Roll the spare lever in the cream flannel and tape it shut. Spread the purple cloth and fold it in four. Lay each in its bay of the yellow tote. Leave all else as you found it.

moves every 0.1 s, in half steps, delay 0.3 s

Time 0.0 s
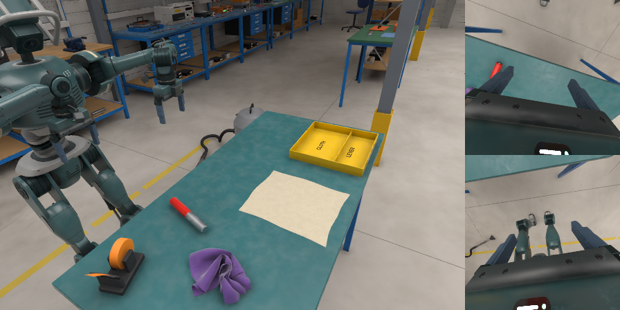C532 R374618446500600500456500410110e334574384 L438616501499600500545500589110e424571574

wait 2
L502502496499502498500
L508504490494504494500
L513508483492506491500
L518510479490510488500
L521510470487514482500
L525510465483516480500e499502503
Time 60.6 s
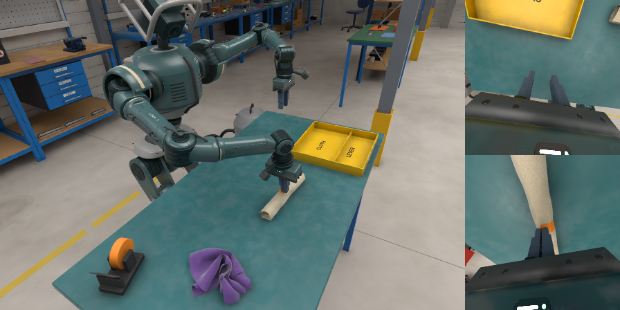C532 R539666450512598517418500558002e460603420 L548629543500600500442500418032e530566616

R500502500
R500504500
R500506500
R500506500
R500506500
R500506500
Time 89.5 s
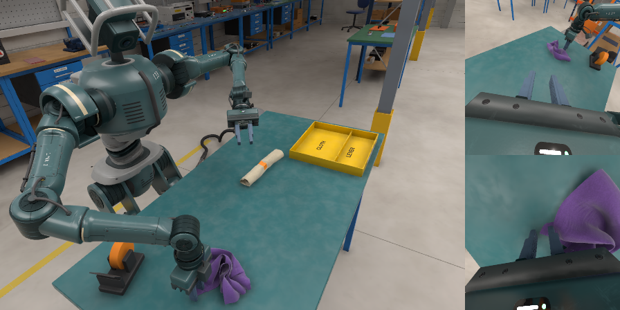C532 R471675361501600500540499591018e397603359 L505626463504547412400500496030e497581584

R501508506499500503497
R500508507
R499508503500500500497
hold
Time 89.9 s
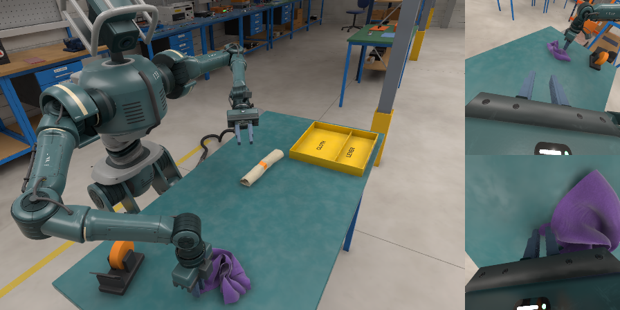C532 R471675362500600500541499591009e398603359 L505626463504547412400500496030e497581584

R496508498499500503497
R497508499499500503500
hold
hold
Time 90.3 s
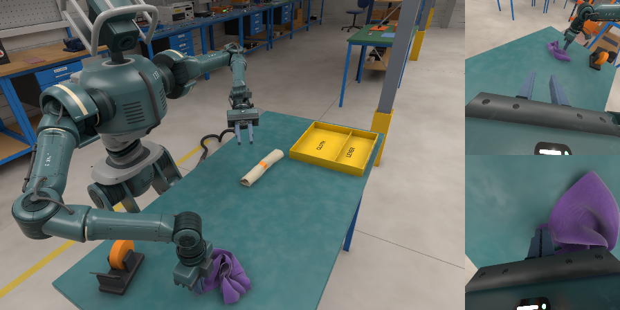C532 R472675363501600500541499591000e398603359 L505626463504547412400500496030e497581584

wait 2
R496504498
R497498495503500501510
R497496492504500500500
R496494490506500499520
R497494492506500499500
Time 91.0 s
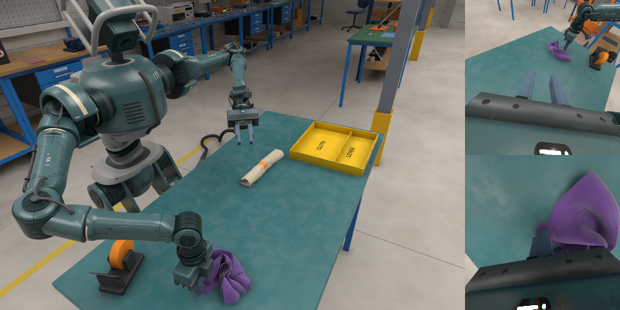C532 R471675363500600501541499591000e398603359 L505626463504547412400500496030e497581584

R498498489505500497508
R498500489505500497500
R499500491506500499500
hold
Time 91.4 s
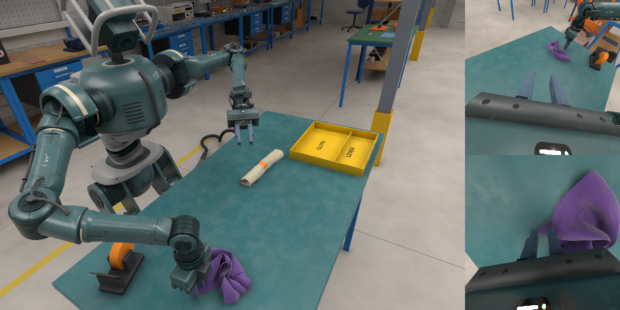C532 R471674361502600505540494591025e396602359 L505626463504547412400500496030e497581584

hold
R500500500
hold
hold
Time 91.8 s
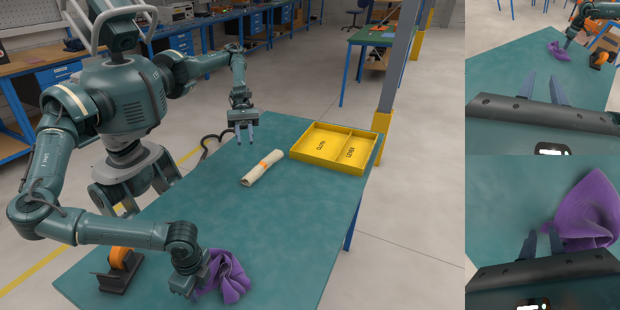C532 R471674359503600508540491591025e396603359 L505626463504547412400500496030e497581584

R502506499499500498500
R503510501
R501512502
R500510500
R500510500
R500512500
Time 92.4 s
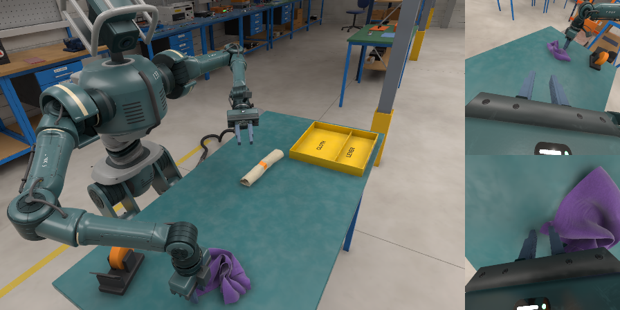C532 R471676360503600508540492591025e396603359 L505626463504547412400500496030e497581584

R500510500
hold
R501510502
R501510506500500500495
R503508508
R505508511
